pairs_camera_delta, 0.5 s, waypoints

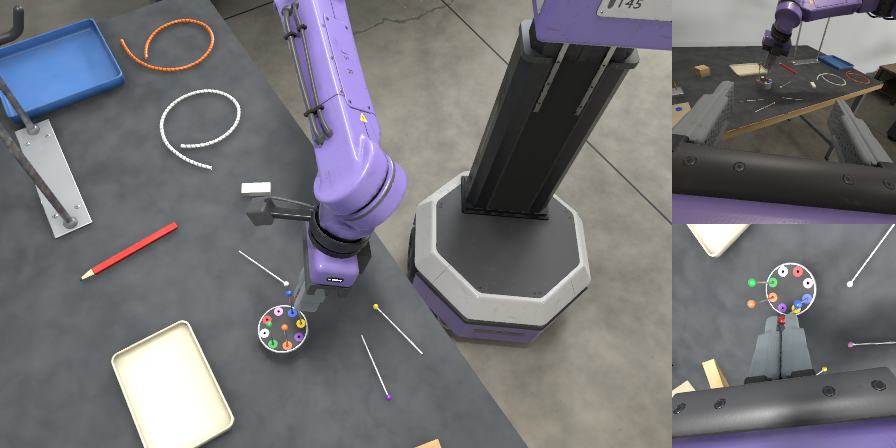R -37 94 720, -29 65 70, -9 -75 65, 6. L 464 22 587, -99 -5 10, 10 -85 52, 94. Camera 785, 1 -51 -86

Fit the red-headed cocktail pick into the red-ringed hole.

R: position x=-34 y=-16 z=-21 rotation rx=+0.2 ry=-0.4 rz=-0.5 grip=-6 | L: position x=+0 y=+0 z=+0
